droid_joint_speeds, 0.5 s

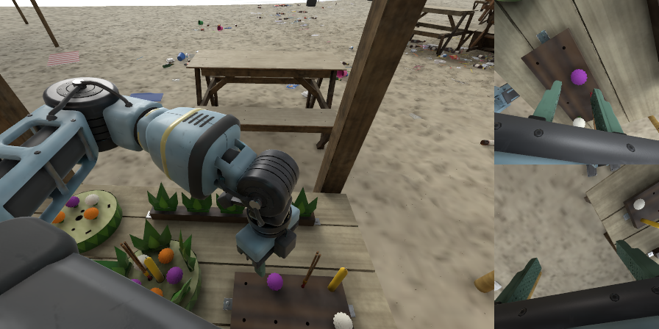R joints 9 118 31 129 -57 86 -132, 325 -327 335, 0 0 -100, 0 100 0, 110. L joints 112 29 -99 124 -90 77 162, 345 65 145, -4 -9 -100, 93 -38 0, 44. Torso joints 464. Base. Head 23 42. Camera 154 32 569, 68 29 -67, 39 -92 0

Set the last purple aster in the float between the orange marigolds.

[0.00, 0.00, 0.00, 0.00, 0.00, 0.00, 0.00, 0.00, -0.18, -0.14, -0.12, -0.13, -0.24, -0.10, 0.10, 0.60, 0.000, 0.000, 0.000, 0.000, 0.00, 0.00]
